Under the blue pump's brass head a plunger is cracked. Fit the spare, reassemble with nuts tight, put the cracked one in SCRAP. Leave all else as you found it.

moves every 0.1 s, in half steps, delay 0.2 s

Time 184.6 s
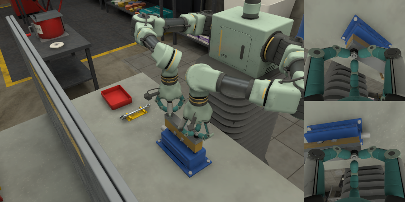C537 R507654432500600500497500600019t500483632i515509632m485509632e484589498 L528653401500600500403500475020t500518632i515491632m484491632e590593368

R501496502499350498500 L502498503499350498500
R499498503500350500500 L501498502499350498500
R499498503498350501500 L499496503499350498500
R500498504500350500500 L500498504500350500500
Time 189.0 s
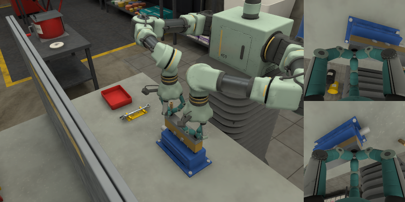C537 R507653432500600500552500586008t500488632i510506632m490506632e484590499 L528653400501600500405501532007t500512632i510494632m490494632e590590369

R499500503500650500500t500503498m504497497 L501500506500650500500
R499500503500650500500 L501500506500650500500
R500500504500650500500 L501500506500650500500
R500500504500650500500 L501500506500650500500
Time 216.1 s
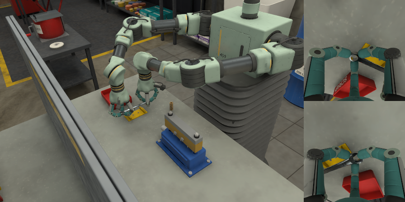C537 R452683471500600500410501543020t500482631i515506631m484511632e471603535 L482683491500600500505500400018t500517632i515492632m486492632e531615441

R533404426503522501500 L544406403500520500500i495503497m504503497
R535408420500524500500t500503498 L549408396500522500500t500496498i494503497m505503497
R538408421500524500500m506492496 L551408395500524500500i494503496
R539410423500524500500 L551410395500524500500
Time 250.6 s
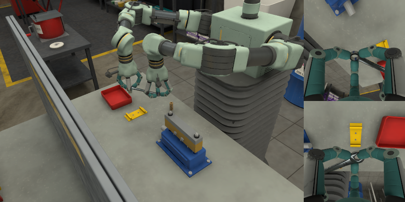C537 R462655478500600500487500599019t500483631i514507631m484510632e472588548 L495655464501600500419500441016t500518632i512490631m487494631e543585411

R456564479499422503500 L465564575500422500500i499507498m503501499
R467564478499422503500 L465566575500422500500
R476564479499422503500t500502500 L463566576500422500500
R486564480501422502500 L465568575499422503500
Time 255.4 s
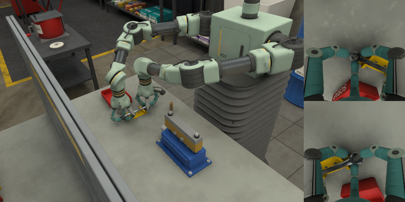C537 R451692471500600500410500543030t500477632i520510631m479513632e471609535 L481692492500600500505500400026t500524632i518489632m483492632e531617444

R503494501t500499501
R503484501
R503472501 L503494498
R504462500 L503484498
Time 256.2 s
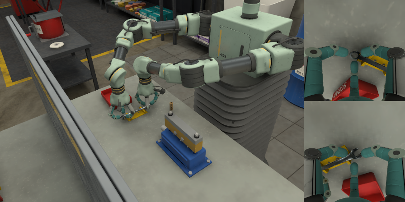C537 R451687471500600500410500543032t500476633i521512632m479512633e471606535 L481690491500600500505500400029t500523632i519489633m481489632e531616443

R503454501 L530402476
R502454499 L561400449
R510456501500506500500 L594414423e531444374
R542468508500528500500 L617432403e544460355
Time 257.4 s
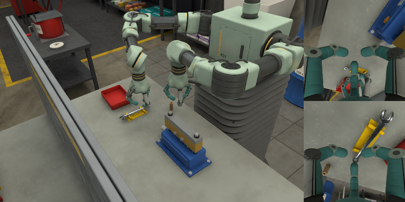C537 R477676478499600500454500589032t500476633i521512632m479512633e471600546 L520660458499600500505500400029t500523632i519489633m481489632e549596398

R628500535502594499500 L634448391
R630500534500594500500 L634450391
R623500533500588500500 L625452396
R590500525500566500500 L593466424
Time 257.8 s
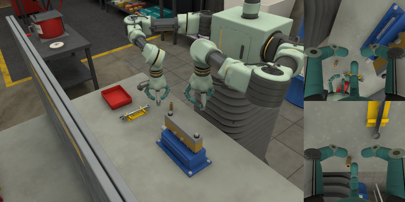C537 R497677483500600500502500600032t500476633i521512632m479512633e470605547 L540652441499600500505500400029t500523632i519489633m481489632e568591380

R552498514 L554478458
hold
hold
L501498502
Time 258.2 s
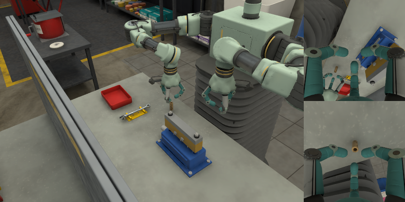C537 R511677487499600500535501593032t500476633i521512632m479512633e470610544 L554647429499600501505501400029t500523632i519489633m481489632e589588369

hold
R503500501
R503516501
R501534502
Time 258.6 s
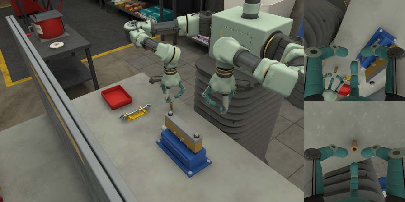C537 R511677487500600500537500593032t500476633i521512632m479512633e470610543 L554647429500600500505500400029t500523632i519489633m481489632e590588369

R499544503
R499546503
R499542503
R501538502
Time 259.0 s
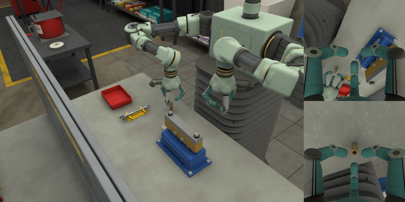C537 R511682487500600500537500593032t500476633i521512632m479512633e470613543 L554647429500600500505500400029t500523632i519489633m481489632e590588369

hold
R503514501
hold
hold
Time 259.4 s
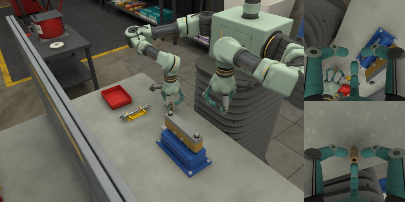C537 R511688487500600500537500593032t500476633i521512632m479512633e471617543 L554647429500600500505500400029t500523632i519489633m481489632e590588369

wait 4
R501498502
hold
hold
Rt500505500i496497500m504498500
hold
Rt500505500m504498500
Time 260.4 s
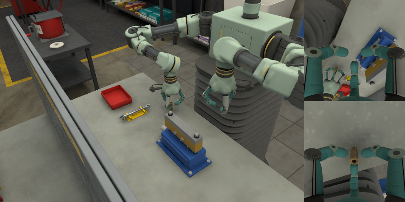C537 R511688487500600500537500593032t500476633i521512632m479512633e471618543 L554647429500600500505500400029t500523632i519489633m481489632e590588369

Rt500504500i496498500m504498500
Rt500503500i496498500m504498500
Rt500503500i496498500m504497500
Rt500504500i496498500m504497500
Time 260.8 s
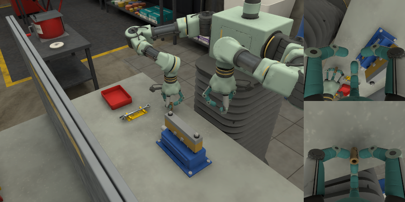C537 R511688487500600500537500593021t500482633i516509632m484509633e471618543 L554647429500600500505500400029t500523632i519489633m481489632e590588369

Rt500504500i496498500m504497500
Rt500500499i499499499m502499499
R501498502t500502497i495497496m505497496
Rt500505496i492495494m508496493
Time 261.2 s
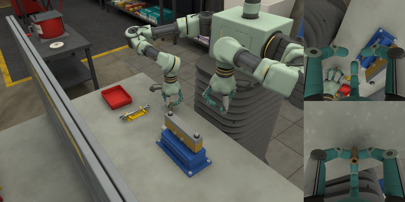C537 R511688487500600500537500593015t500485633i513508633m486508634e471618543 L554647429500600500505500400029t500523632i519489633m481489632e590588369

Rt500506496i491495494m509495493
R501492502i492496495
R501482502t500504497i494497496m507497496
R490468506500502500500t500503498i496498497m505497497
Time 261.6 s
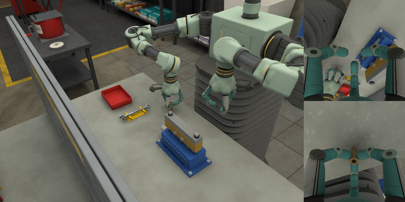C537 R511688487500600500537500593013t500485632i512507632m487507632e471618544 L554647429500600500505500400029t500523632i519489633m481489632e590588369

R468456513500504500500
R436452525500510500500
R402456538500514500500i495497497
R377464547500518500500
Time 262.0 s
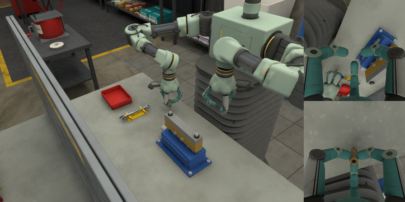C537 R508684488500600500538500593013t500484632i512507632m487507632e471615545 L554647429500600500505500400029t500523632i519489633m481489632e590588369

R362468553500518500500
R359470555500520500500
R357470556500520500500
R357472556500520500500
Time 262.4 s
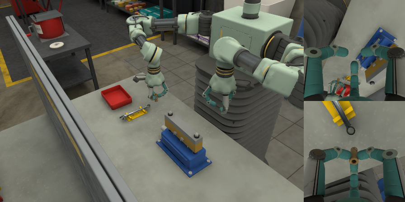C537 R489678495500600500546500589013t500484632i512507632m487507632e472609560 L554647429500600500505500400029t500523632i519489633m481489632e590588369

R357472556500520500500 L503498501
R357472556501520502500
R359470555501520502500
R358470554499520503500
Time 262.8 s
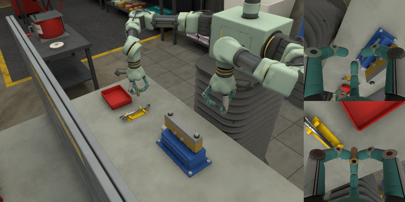C537 R467674504501600500555500583013t500484632i512507632m487507632e475606572 L554647429500600500505500400029t500523632i519489633m481489632e590588369

R358470554499520503500
R381474545499516503500
R423482530
Rt500504498i495496496m507497496
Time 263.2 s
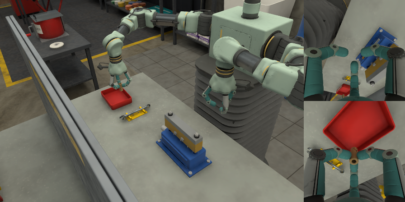C537 R444670512500600500564500577013t500484632i512507632m487507632e476604575 L554647429500600500505500400029t500523632i519489633m481489632e590588369

hold
hold
hold
hold
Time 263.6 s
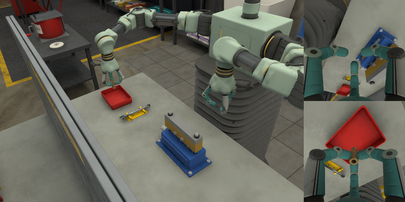C537 R437669515500600500566500575013t500484632i513507631m488507632e476603574 L554647429500600500505500400029t500523632i519489633m481489632e590588369

Ri496497497m505498497
hold
R503496498
hold
hold
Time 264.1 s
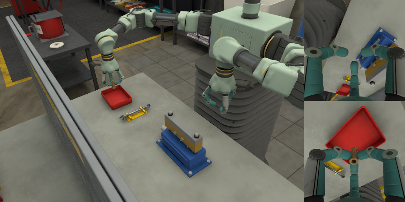C537 R437669515500600500566500575013t500484632i513507631m488507632e476603574 L554647429500600500505500400029t500523632i519489633m481489632e590588369

R504522500
R505548501
R506566503
R504568502
R503564501
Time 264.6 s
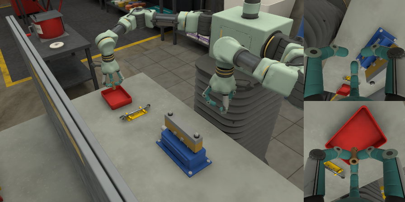C537 R437672515500600500566500575013t500484632i513507631m488507632e476604574 L554647429500600500505500400029t500523632i519489633m481489632e590588369

R503556501
R503544501
R503532501
R503520501
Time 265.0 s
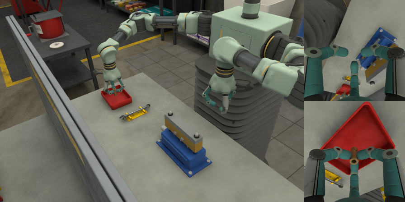C537 R437683515500600500566500575013t500485632i513507631m488507632e475609573 L554647429500600500505500400029t500523632i519489633m481489632e590588369

R502508499500500500500
hold
hold
hold
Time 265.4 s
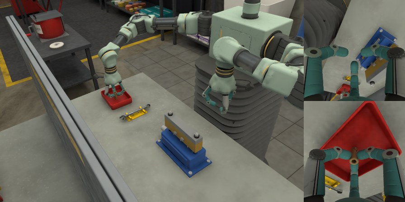C537 R437687515500600500566500575013t500485632i513507631m488507632e475612573 L554647429500600500505500400029t500523632i519489633m481489632e590588369

Rt500502499i497499499m502498499
Rt500499500i499500500m501500500
Rt500498500i501501500m499501500
Rt500497500i503501500m498502500
Rt500496499i504502499m497502499
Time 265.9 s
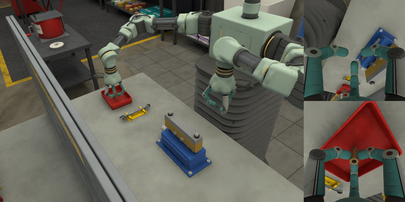C537 R437687515500600500566500575014t500484632i513507632m487507632e475612573 L554647429500600500505500400029t500523632i519489633m481489632e590588369

Rt500494500i506503500m493504500
Ri505503500
Rt500497501i504503501
hold
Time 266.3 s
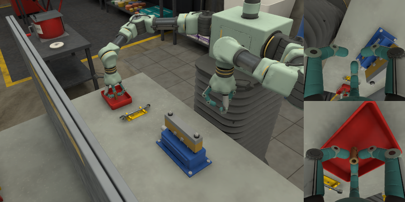C537 R437687515500600500566500575023t500479632i517509631m484509632e475612573 L554647429500600500505500400029t500523632i519489633m481489632e590588369

hold
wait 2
R503486501
R503470501
R503446501
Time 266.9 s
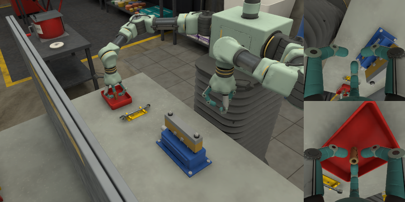C537 R437687515500600500566500575031t500476633i520512632m479512632e475612573 L554647429500600500505500400029t500523632i519489633m481489632e590588369

R503422501
R503402498
R503386498
R503378498
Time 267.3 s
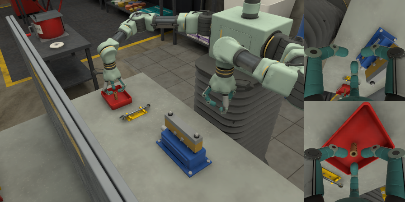C537 R437679516500600500566500575031t500476633i520512632m479512632e475609574 L554647429500600500505500400029t500523632i519489633m481489632e590588369

R503372501
R503392501
R503428501
hold
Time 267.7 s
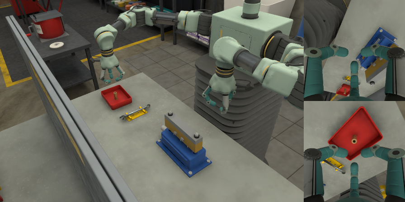C537 R437661515500600500566500575031t500476633i520512632m479512632e476600575 L554647429500600500505500400029t500523632i519489633m481489632e590588369

hold
hold
hold
hold
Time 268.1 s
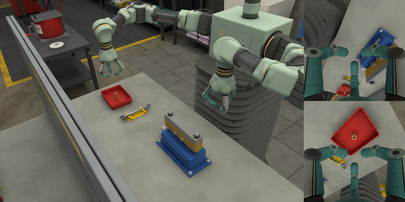C537 R437655515500600500566500575031t500476633i520512632m479512632e476596575 L554647429500600500505500400029t500523632i519489633m481489632e590588369

hold
hold
hold
hold
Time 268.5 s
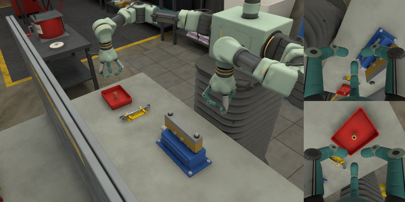C537 R437655515500600500566500575031t500476633i520512632m479512632e476596574 L554647429500600500505500400029t500523632i519489633m481489632e590588369

hold
hold
hold
hold
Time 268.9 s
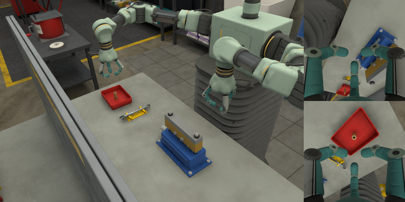C537 R437655515500600500566500575031t500476633i520512632m479512632e476596574 L554647429500600500505500400029t500523632i519489633m481489632e590588369

done
